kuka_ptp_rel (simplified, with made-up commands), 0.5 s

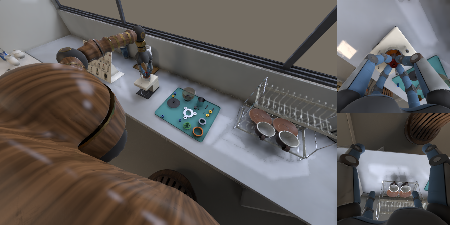R joints 102 97 -63 135 114 -104 -15, 365 -468 1303, 0 0 -100, 61 79 0, 195, tips 0 -110 179, 109 0 179, 0 109 179, -109 0 179. L joints 75 87 -91 81 87 -88 -168, 651 666 1077, 0 0 -100, 99 12 0, 22, tips 0 20 179, 21 0 179, -1 -22 179, -21 1 179. Torso joints 424. Base. Camera 93 42 1657, 47 33 -82, 57 -82 0

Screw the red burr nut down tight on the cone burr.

R: PTP_REL {A1 0.02, A2 0.09, A3 0.15, A4 -0.04, A5 0.15, A6 -0.04, A7 -0.01}
L: PTP_REL {A1 0.17, A2 0.29, A3 -0.16, A4 0.45, A5 -0.12, A6 0.22, A7 4.53}
L: GRIP(33.1)
L: SET_thumb({thumb_x 0.0, thumb_y 6.0, thumb_z 0.3})
L: SET_index({index_x 6.1, index_y -0.3, index_z -0.5})
L: SET_middle({middle_x 0.5, middle_y -5.5, middle_z -0.2})
L: SET_ring({ring_x -5.6, ring_y -0.1, ring_z 0.2})
SET_torso({t1 -1.1})
